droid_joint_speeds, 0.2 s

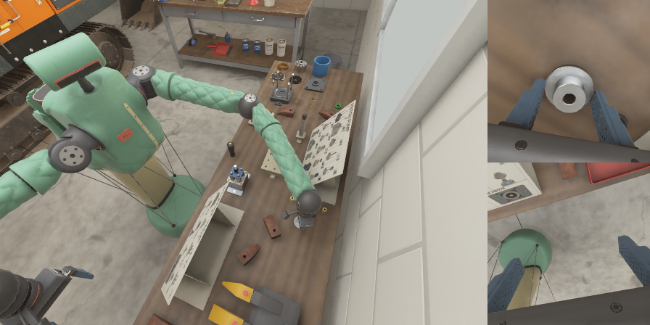R joints 28 102 -8 120 -70 102 -152, 507 -580 359, 0 0 -100, 0 -100 0, 110. L joints 85 11 -92 56 87 -84 -108, 990 -23 28, 0 0 -100, -44 90 0, 54. Torso joints 655. Base. Camera 968 -386 984, -30 48 -83, 90 42 -8

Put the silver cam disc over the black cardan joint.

[0.00, 0.00, -0.01, 0.00, 0.00, 0.00, 0.00, 0.00, -0.01, 0.00, 0.00, 0.00, -0.01, 0.01, 0.00, 0.51, 0.000, 0.000, 0.000, 0.00]
